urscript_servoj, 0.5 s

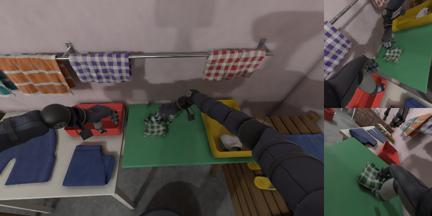R joints 56 12 -73 44 108 -58 -84, 583 -12 862, 0 14 -99, -5 99 14, 30, tips 15 26 124, 21 70 125, 4 71 125, -13 72 121, -28 74 109. L joints 49 70 -70 121 55 -41 20, 469 220 1003, 7 -5 -100, -79 60 -9, 43, tips 15 -18 124, 21 -76 125, 3 -76 126, -12 -77 121, -27 -78 110. Torso joints 822. Base. Head 0 50. Camera 127 0 1529, 64 0 -77, 0 -100 0
servoj([0.9773, 0.2168, -1.2723, 0.7600, 1.8891, -1.0036, -1.4592]) # right
rq_move(176) # right
set_thumb([0.015, 0.026, 0.124]) # right
set_index([0.021, 0.070, 0.125]) # right
set_middle([0.004, 0.071, 0.125]) # right
set_ring([-0.013, 0.072, 0.121]) # right
set_little([-0.028, 0.074, 0.109]) # right
servoj([0.8572, 1.2229, -1.2179, 2.1197, 0.9625, -0.7101, 0.3572]) # left
rq_move(140) # left
set_thumb([0.015, -0.018, 0.124]) # left
set_index([0.021, -0.076, 0.125]) # left
set_middle([0.003, -0.076, 0.126]) # left
set_ring([-0.012, -0.077, 0.121]) # left
set_little([-0.027, -0.078, 0.110]) # left
set_torso([0.822])
set_base([0.000, 0.000, 0.0000])
set_head([-0.0004, 0.8743])

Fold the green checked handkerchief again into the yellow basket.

servoj([0.9541, 0.1740, -1.2438, 0.6548, 1.9042, -1.0165, -1.5485]) # right
rq_move(165) # right
set_thumb([0.015, 0.022, 0.125]) # right
set_index([0.021, 0.071, 0.125]) # right
rq_move(139) # left
set_middle([0.004, -0.076, 0.125]) # left
set_ring([-0.012, -0.076, 0.121]) # left
set_base([0.000, 0.000, 0.0001])
set_head([0.0018, 0.8741])
